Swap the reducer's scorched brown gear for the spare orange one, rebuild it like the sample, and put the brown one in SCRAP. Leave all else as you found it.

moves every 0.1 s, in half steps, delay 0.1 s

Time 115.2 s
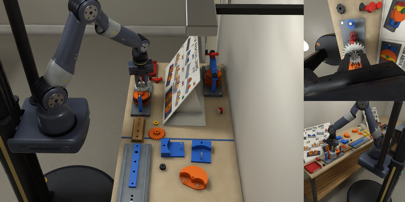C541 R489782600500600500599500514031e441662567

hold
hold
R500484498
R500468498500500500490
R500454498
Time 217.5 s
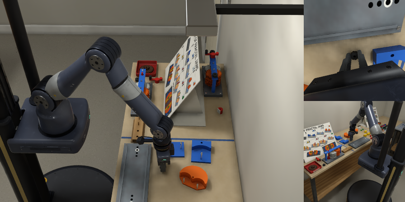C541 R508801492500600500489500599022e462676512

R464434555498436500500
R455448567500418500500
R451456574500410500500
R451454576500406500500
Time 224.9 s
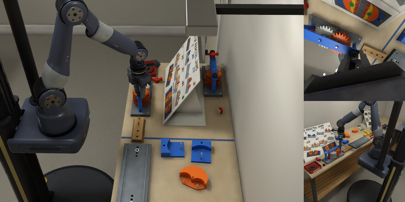C541 R487774573500600500561500421032e433654552

R498498498500386500500
R500498498500382500500
R500500500500380500500
R498500500500382500500
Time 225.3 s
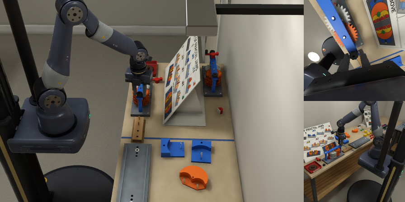C541 R487774573500600500600500498032e433654552

R498500498500382500500
R500498498500382500500
R500498498500380500500
R500500498500382500500
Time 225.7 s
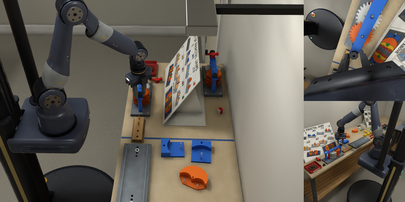C541 R487774573500600500565500576032e433654552

R498500498500380498500
R498500498500382498500
R498498498500382500500
R500498500500382500500
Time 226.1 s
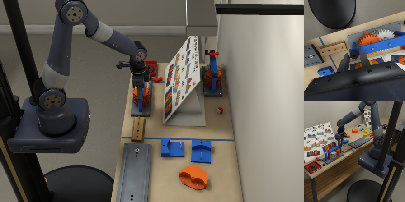C541 R487774573501600500483500598032e433654552

R500500500500380500500
R500500498498380500500
R500500498500380500500
R498498498500382500500
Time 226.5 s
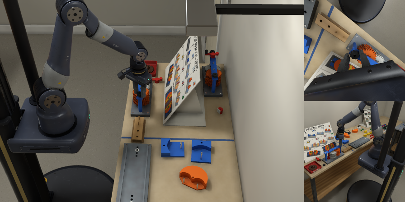C541 R487774573500600500412500548032e433654552

R498498498500384498500
R498498498500382498500
R500500498500382500500
R500500498500380500500
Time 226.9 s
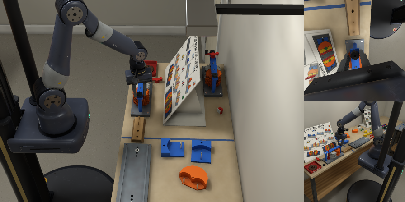C541 R487774573500600500403500474032e433654552

R500500500500382500500
R498498500500380498500
R498498498500380498500
R498498498500388500500
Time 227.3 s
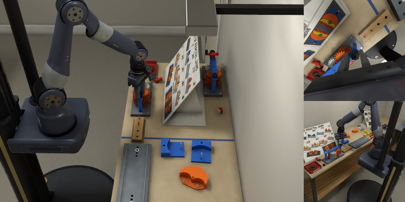C541 R487774573500600500459500409032e433654552

R500500498500430500500
hold
hold
R500498498500500500500
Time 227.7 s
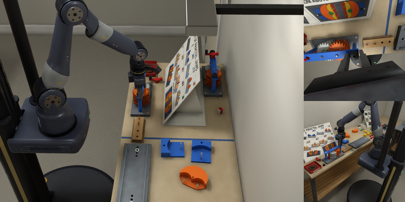C541 R487774573500600500512500401032e433654552

hold
R498500500500500500487
R498500500
hold
R500498498
R500498498500508500500
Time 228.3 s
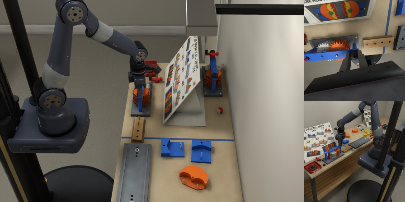C541 R487774573500600500512500401023e433654552

R500498498500550500494
R500498498500594500500
R500498498500614500500
R500498500500618500500
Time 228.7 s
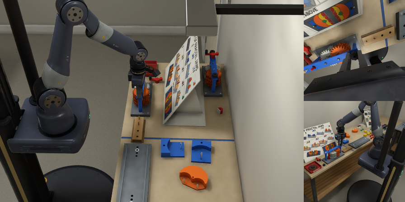C541 R487774572500600500476500403023e433654552

R500498500500618500500
R500498500500618500500
R500498502500620500500
R502498502500618500500
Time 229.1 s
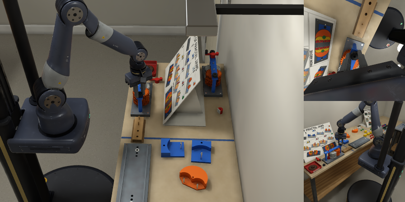C541 R487774572500600500410500457023e433654552

R502498502502620500500
R502498502502620500500
R504498502500618500500
R504498502500618498500
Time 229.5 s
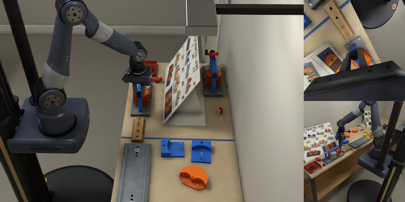C541 R486774572500600500415500552023e433654552

R506498502502620498500
R506498502502618498500
R506498500500618498500
R506500500500618498500
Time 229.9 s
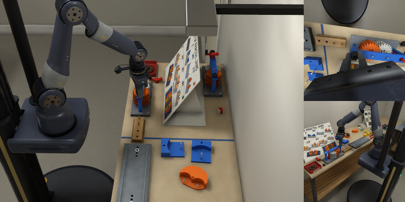C541 R486774573499600500486500599023e433654552

R506500500500620498500
R506500498500618498500
R506500498500618498500
R506500498500620498500
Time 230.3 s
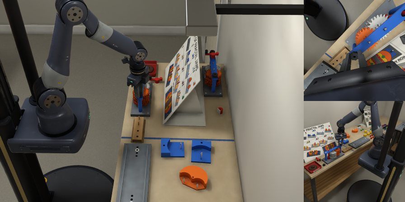C541 R486774573499600500568500573023e433654552

R506500496500618498500
R506500496500620498500
R504500496498620500500
R504500496500618500500
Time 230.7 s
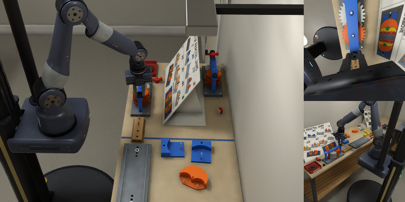C541 R486774573500600500600500493023e433654552

R502500496500618500500
R502500496500610500515
R502500496500572500509
hold
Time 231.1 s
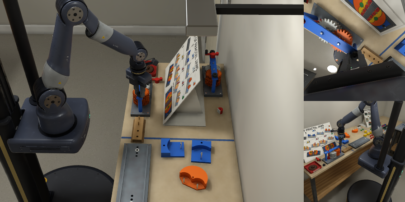C541 R487774573500600500568500427025e433654552

hold
R498498498498492500500
R498498498498450500500
R498498498500406500500
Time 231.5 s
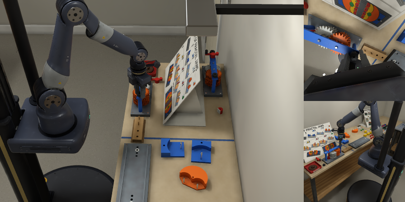C541 R487774573500600500561500421032e433654552

R498498498500386500500
R500500498500382500500
R500500500500382500500
R500498500500380500500
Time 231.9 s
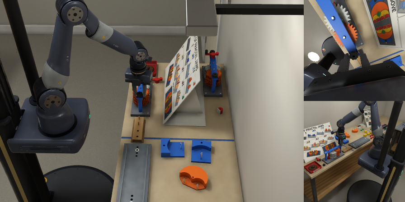C541 R487774573500600499600500497032e433654552

R498498498500380500500
R498498498500382500500
R498500498500380500500
R500500498500382500500
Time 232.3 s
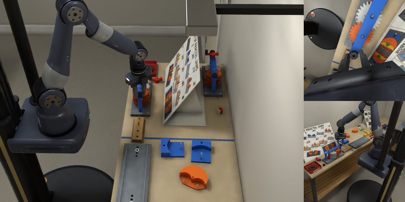C541 R487774573500600500565500576032e433654552

R500500498500382500500
R500498498500382500500
R498498498500382500500
R498498500500380500500
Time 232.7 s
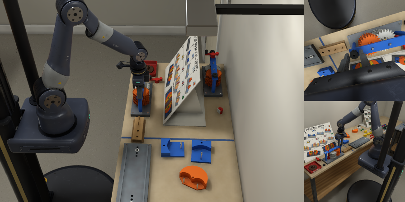C541 R487774573500600500494500600032e433654552

R500498500500380500500
R500500498500382500500
R500500498500382500500
R498498498500382498500
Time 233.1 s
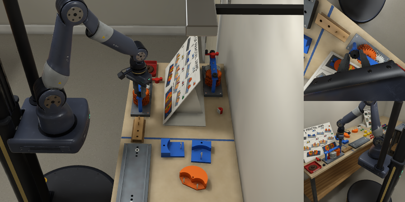C541 R487774573500600500418500558032e433654552

R498498498500384498500
R498498498500382500500
R500500498498382500500
R500500498500380500500
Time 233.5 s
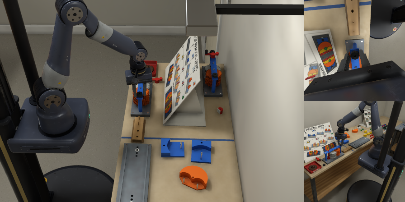C541 R487774573500600500407500464032e433654552

R500498500500380500500
R500498500500380498500
R498500498500382498500
R498500498500390500500
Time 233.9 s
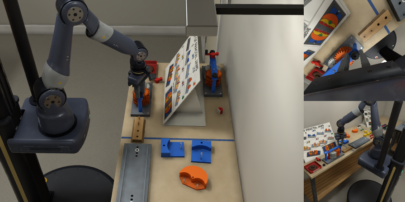C541 R487774573500600500469500405032e433654552

R500498498500430500500
R500498498500474500500
hold
hold
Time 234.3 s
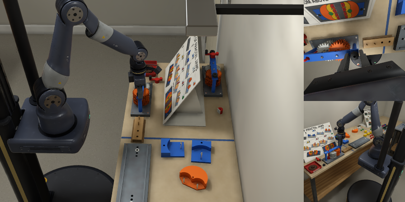C541 R487774573500600500512500401032e433654552

R498500500500502500487
hold
hold
hold
